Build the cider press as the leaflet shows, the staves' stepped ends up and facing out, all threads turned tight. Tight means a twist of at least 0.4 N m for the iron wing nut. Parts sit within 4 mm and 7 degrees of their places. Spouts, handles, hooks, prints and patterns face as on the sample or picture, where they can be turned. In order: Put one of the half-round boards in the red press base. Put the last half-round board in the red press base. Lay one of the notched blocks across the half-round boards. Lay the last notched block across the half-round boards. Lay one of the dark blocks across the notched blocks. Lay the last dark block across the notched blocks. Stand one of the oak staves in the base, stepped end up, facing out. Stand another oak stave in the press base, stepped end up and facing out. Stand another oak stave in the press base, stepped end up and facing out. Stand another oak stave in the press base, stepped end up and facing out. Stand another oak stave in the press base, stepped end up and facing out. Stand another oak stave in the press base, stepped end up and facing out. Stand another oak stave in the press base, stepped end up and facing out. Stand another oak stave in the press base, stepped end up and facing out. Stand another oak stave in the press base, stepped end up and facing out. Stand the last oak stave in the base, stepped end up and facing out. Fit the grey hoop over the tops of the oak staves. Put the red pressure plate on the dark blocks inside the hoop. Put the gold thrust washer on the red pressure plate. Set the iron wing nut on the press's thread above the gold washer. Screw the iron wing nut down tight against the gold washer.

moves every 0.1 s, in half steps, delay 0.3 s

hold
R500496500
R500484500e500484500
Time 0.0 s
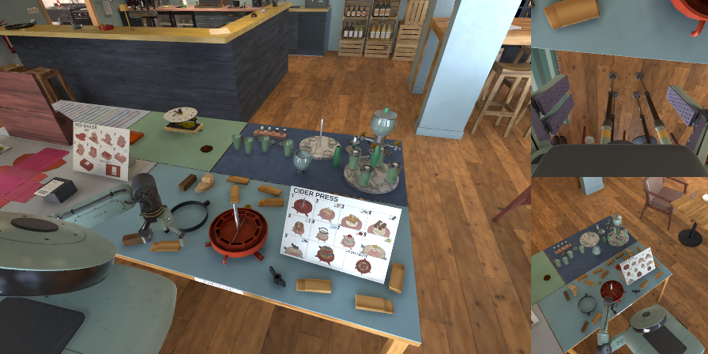C538 R408694409500600500598500478120e333654364

R500474500e500472500
R500476500e500474500
hold
R500498500
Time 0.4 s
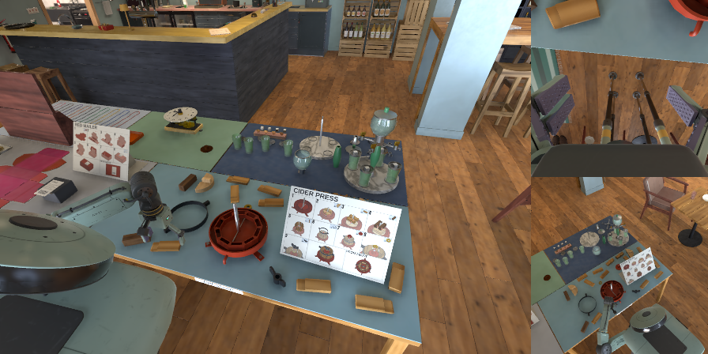C538 R408691409500600500598500478120e333651364

hold
hold
hold
R493486480500500500460
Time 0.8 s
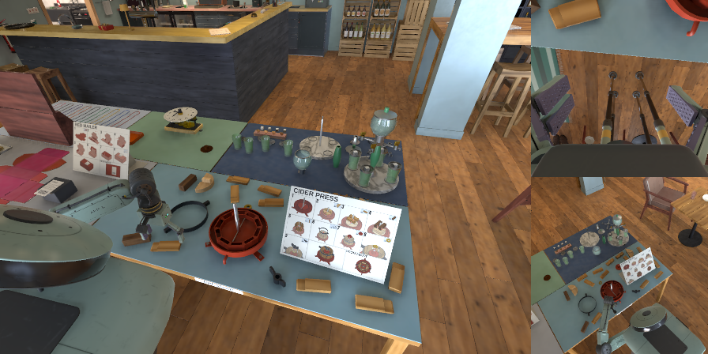C538 R408689409500600500598500478120e333650364

R486472457500500500460
R479460438500500500460
R477454430500500500460
R478458436500500500460e490500447
R484468449497500501460e494496459
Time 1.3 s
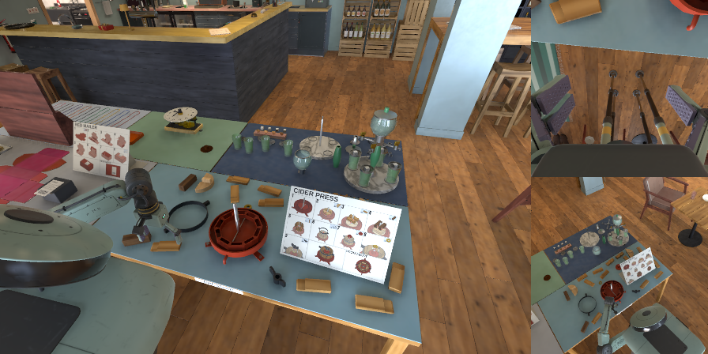C538 R407685402500600500598500478113e331650357

R491482472497500501460
R496494491497500501460
R500500500498500499460
R500500500500500500466
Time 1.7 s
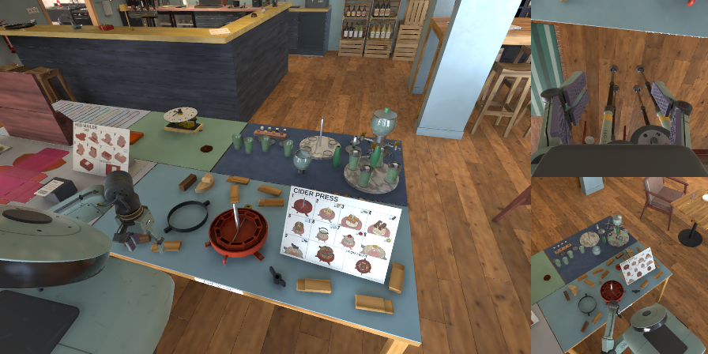C538 R403677390500600501598500478078e329650348

hold
hold
hold
hold
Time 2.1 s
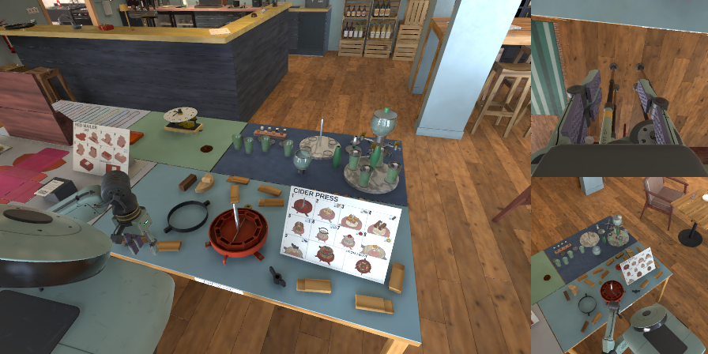C538 R402677389500600500597500478042e329650348

B500499501
B499497501
B499494502
B498492503
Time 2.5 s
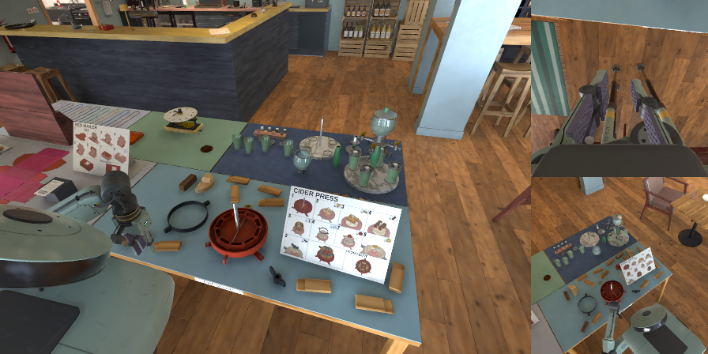C538 R402677389500600500598500478031e330650348

R502500501 B498491504
B498490504
B498488505
B497485506
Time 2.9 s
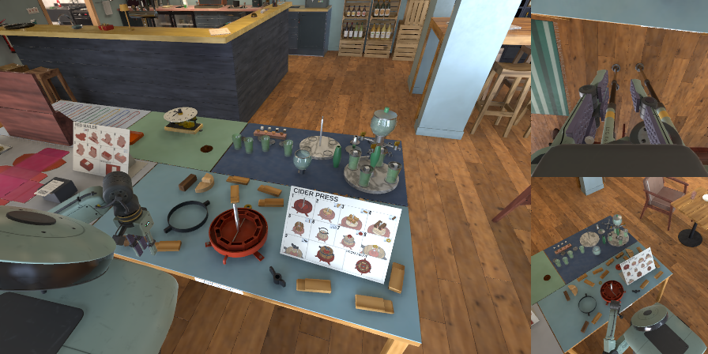C538 R404677388500600500598500479031e332650346

B497484506
B496482507
B496481508
B496479509
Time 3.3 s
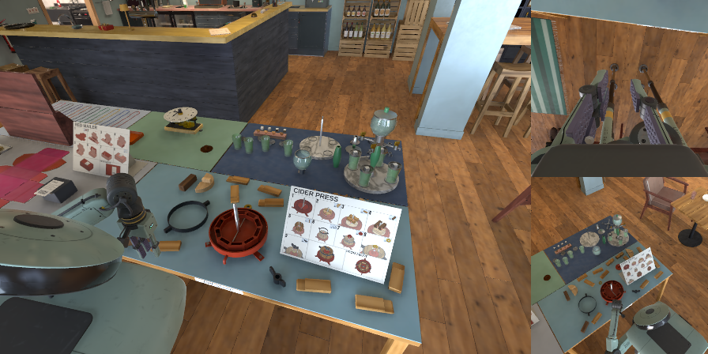C538 R408677386500600500598500480031e337650343

B496478509
B495475509
B494474510
B494472511
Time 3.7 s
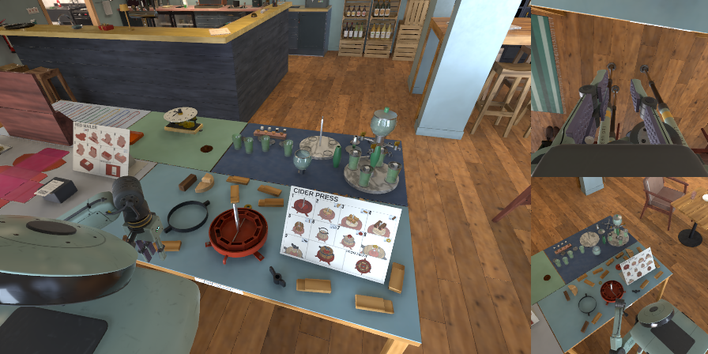C538 R414677382500600500599500483031e343650338

B494471512
B494469512
B494468513
B494467513
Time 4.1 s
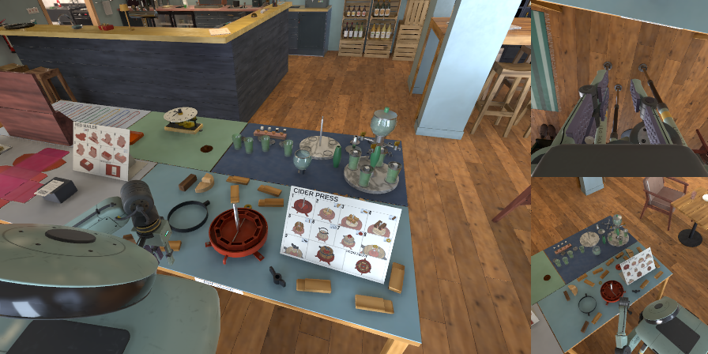C538 R422677378500600500599500486031e353650331

B494466514
B493464515
B492463515
B492461515
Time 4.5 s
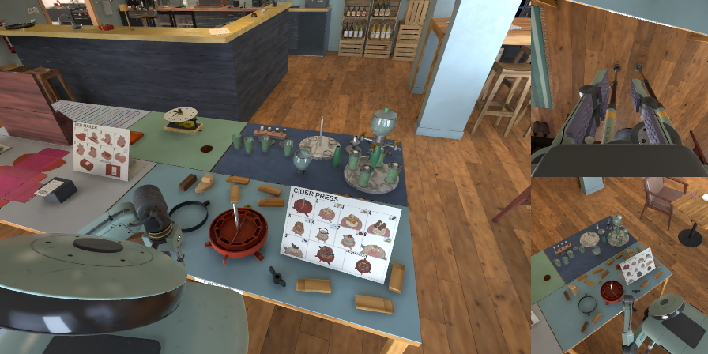C538 R432677373500600500600500490031e364650323

B493461515
B493461516
B492460516
B492459516
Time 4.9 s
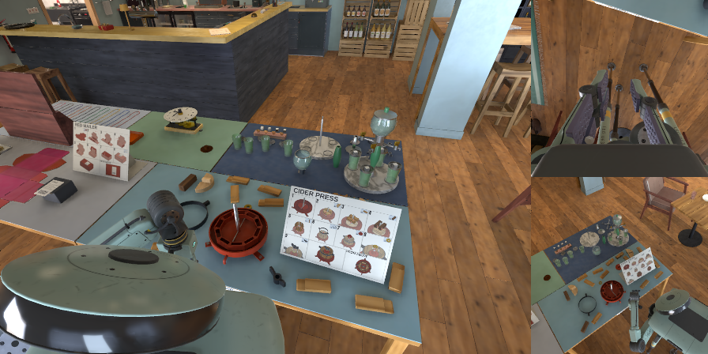C538 R443677367500600500600500495031e378650315

B492457517
B492456518
B491455518
B491455518
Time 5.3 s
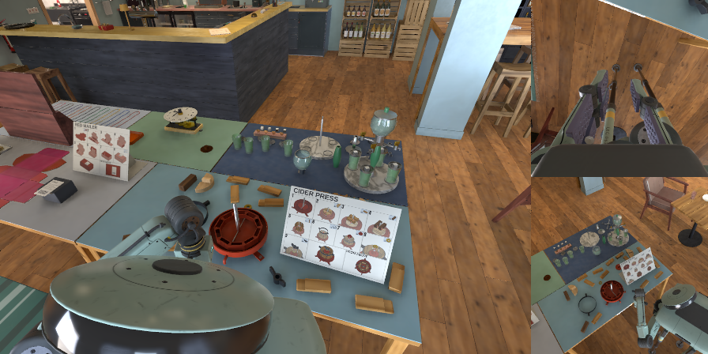C538 R456677362500600500600500500031e394650306

B491455518
B491455518
B491454518
B491454518
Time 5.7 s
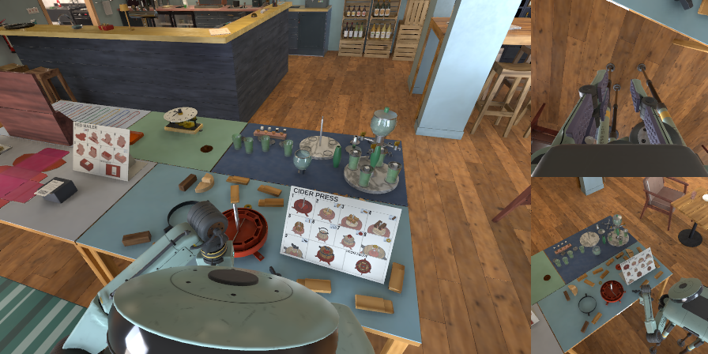C538 R470677357500600500600500505031e411650298

B491453519
B492454519
B491453519
B491453518
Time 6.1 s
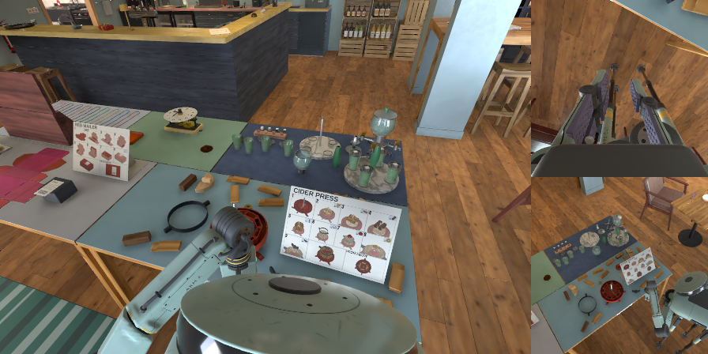C538 R485677353500600500599500511031e429650291

B491452519
B491453519
B491454518
B491455518
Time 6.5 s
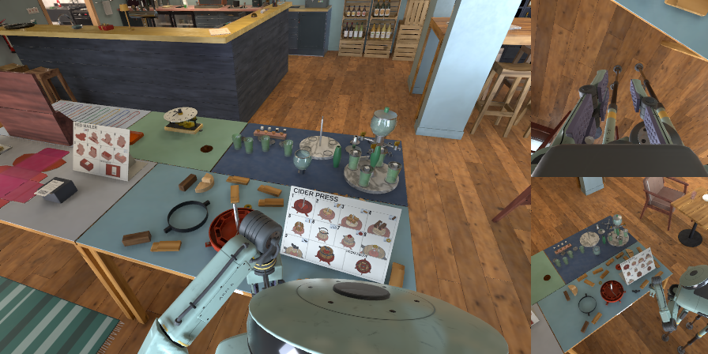C538 R500677350500600500599500517031e448650284

B491454519
B492455518
B492456518
B491455518
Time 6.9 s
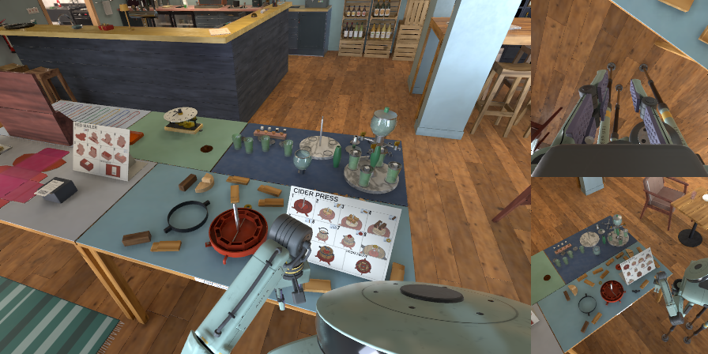C538 R515677347500600500598500522031e467650279

B491455518
B492457517
B492458517
B492459516
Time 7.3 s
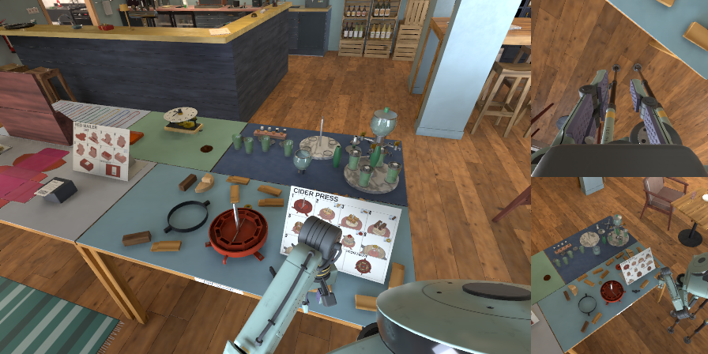C538 R530677346500600500596500527031e485650275

B492460516
B492460516
B493461516
B493463515
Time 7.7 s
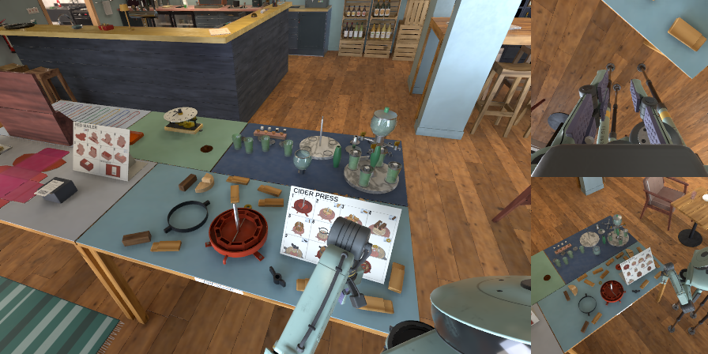C538 R543677345500600500595500532031e503650272

B493464514
B493465514
B493466513
B493467513
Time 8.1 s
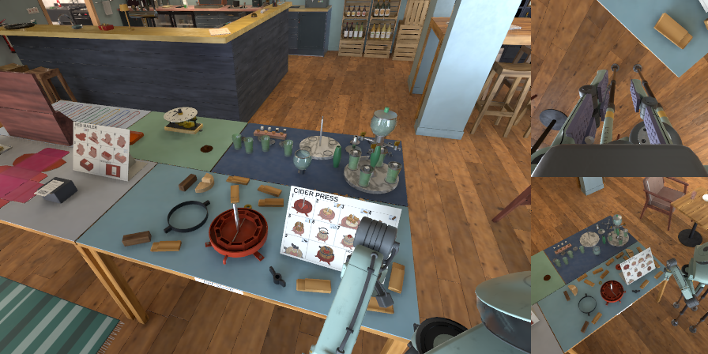C538 R556677345500600500593500536031e519650270

B494468513
B494470512
B495472511
B495473511
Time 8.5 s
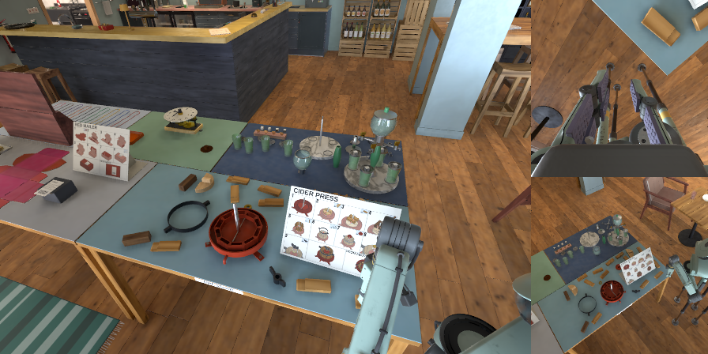C538 R567677345500600500592500540031e533650269

B495475510
B495477509
B495478509
B496480508
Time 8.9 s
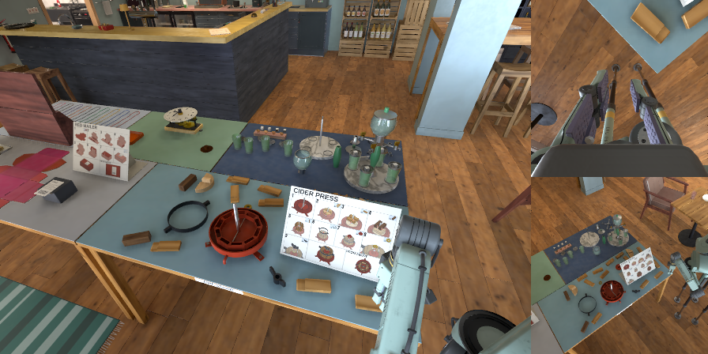C538 R576677346500600500590500543031e544650269

B496481508
B497482507
B497484506
B497486505
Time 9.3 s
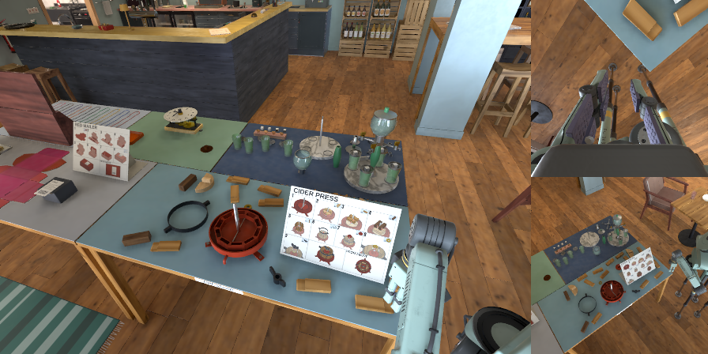C538 R583677347500600500589500545031e553650268

B497489505
B498491504
B499492503
B499493502
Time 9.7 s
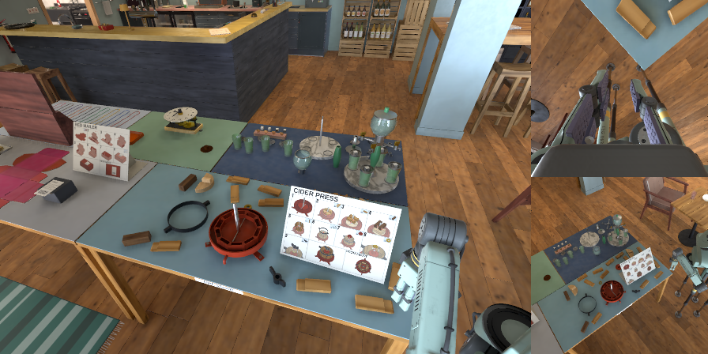C538 R587677347500600500588500547031e559650269

B499495502
hold
hold
B501498500
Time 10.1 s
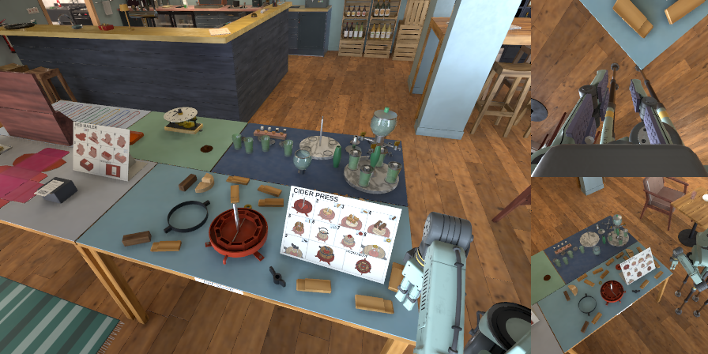C538 R590677348500600500588500548031e562650269

B503494500
B505489500
B506486500
B508482500
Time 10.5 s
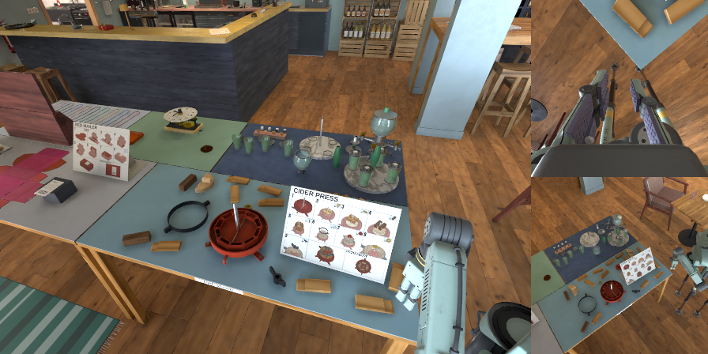C538 R590677348500600500588500548031e562650270

B510479500
B511476500
B512473500
B514470500
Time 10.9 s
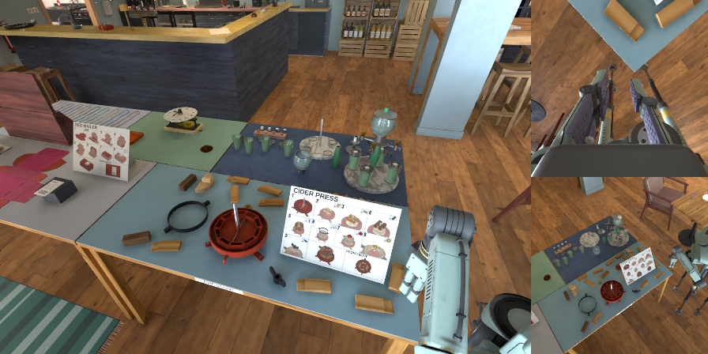C538 R595677355500600500588500548031e567650276

B516466500
B517464500
B517462500
B518461500
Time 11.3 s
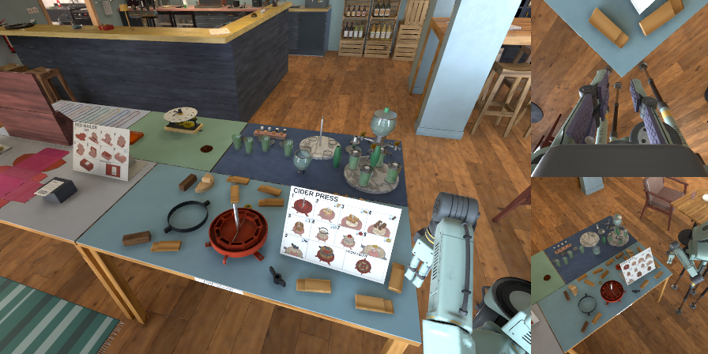C538 R603677366500600500588500548031e576650288

B519459500
B519458500
B520457500
B520456500
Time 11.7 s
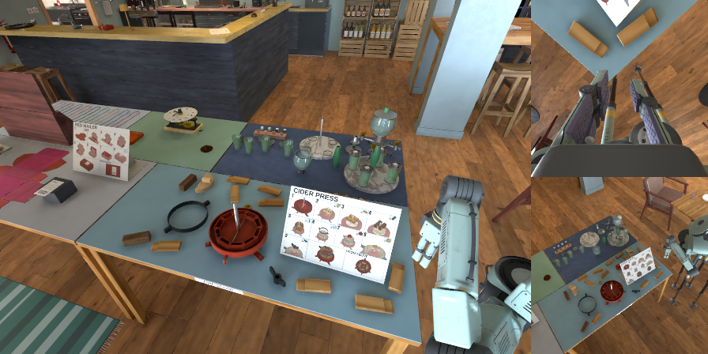C538 R615677382500600500588500548031e587650303

B521455500
B521455500
B520457500
B519458500
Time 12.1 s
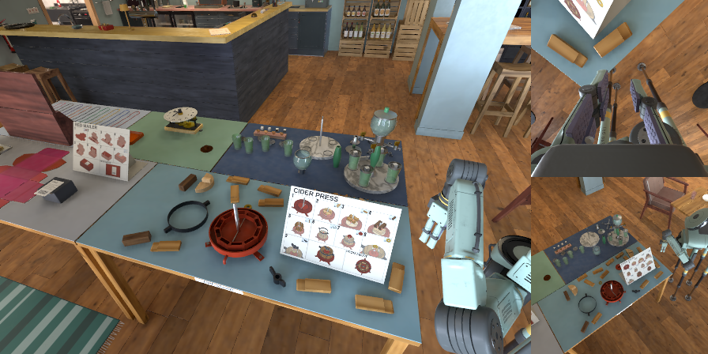C538 R628677399500600500588500548031e600650320

B519458500
B519459500
B518461500
B517463500
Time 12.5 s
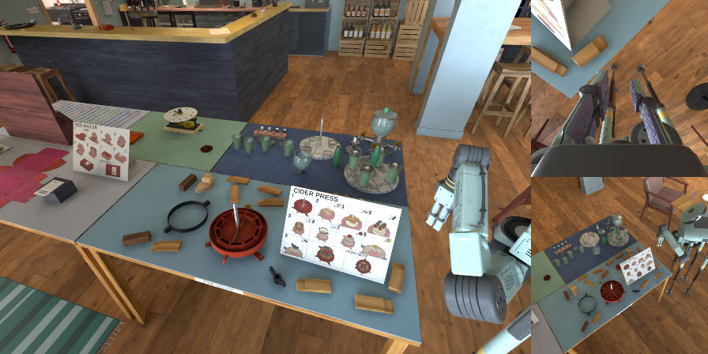C538 R640677415500600500588500548031e612650337

B516465500
B515467500
B514470500
B512473500
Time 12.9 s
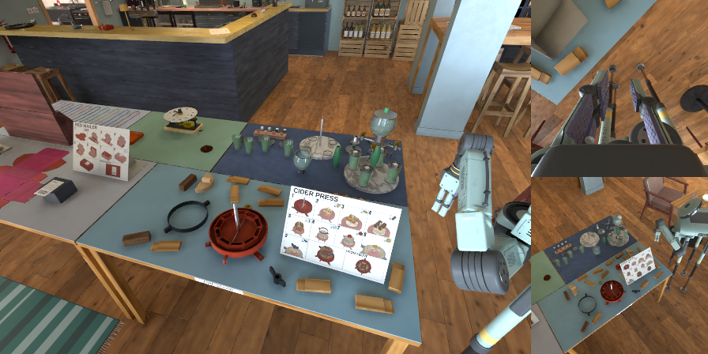C538 R651677430500600500588500548031e623650351

B511476500
B510479500
B508483500
B506486500
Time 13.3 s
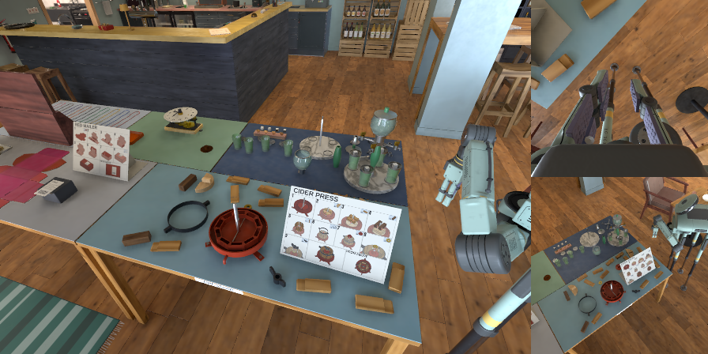C538 R659677441500600500588500548031e631650362

B505490500
B503494500
hold
hold
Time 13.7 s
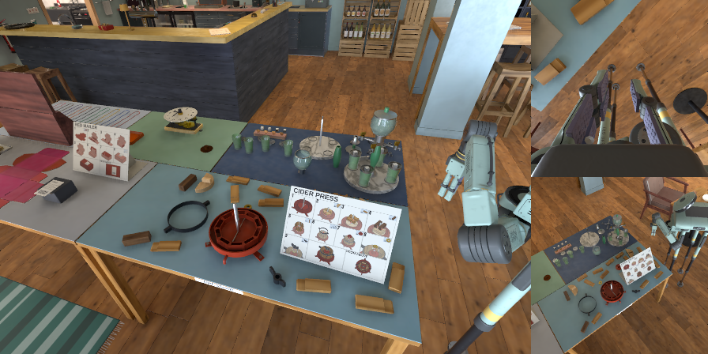C538 R663677446500600500588500548031e635650367

hold
hold
hold
R491508507499510502500
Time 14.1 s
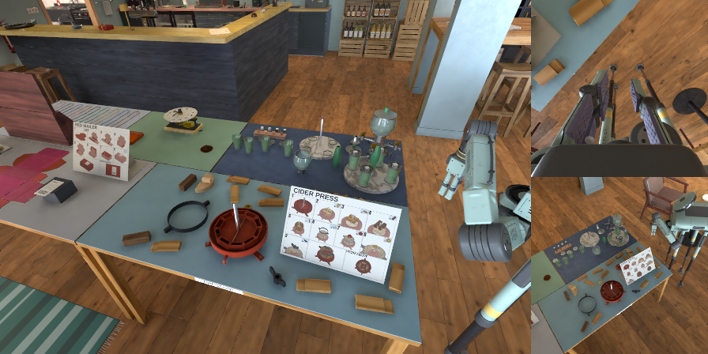C538 R663677447500600500588500548031e636650368

R484516516497522505500
R478520522494530506500e491492518
R472522523493534508500e495488516
R471522522495536509500e491494518
R471522522496536507500e496492514
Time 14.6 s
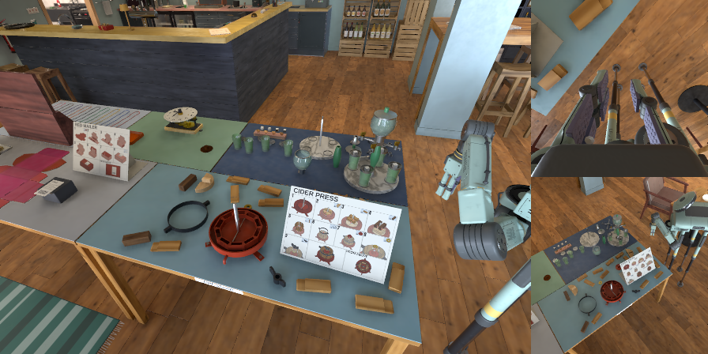C538 R661679449498600499593503538031e633650371

R471522522493536508500e492494516
R469522521493538508500e486504524
R469520521493536508500e495494516
R469520521493536508500e498490511
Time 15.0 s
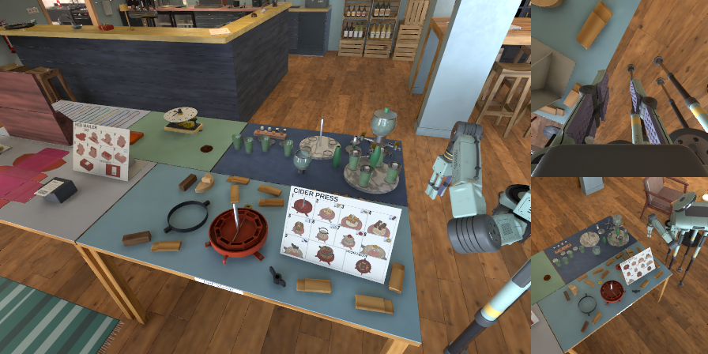C538 R654684454492600495599509512031e631649375

R468518518495536509500e491504515
R468518518495536509500e481518519
R467520520493536508500e486512515
R467520520493536508500e502490508
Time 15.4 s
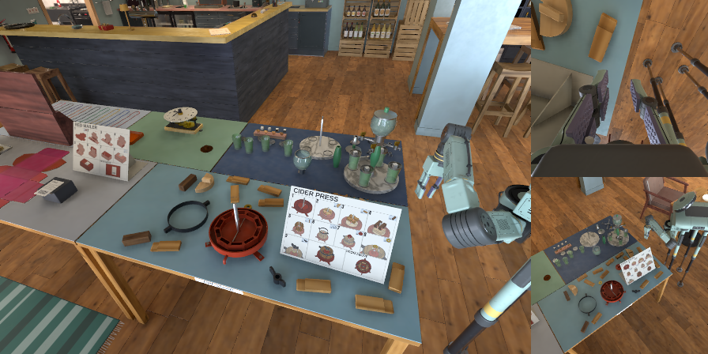C538 R648688458485599493598514483031e629649379

R468518518493536508500e502492504
R468518518493538508500e492508509
R467520520493538508500
R465520519495536509500
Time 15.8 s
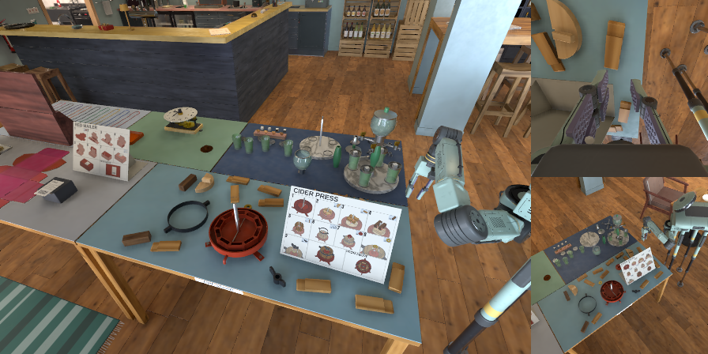C538 R640693462478597493589517457031e628649382

R468518518495534509500
R468518518493536508500e500498500
R468518518493536508500e510482495
R469518516493536508500e504494493
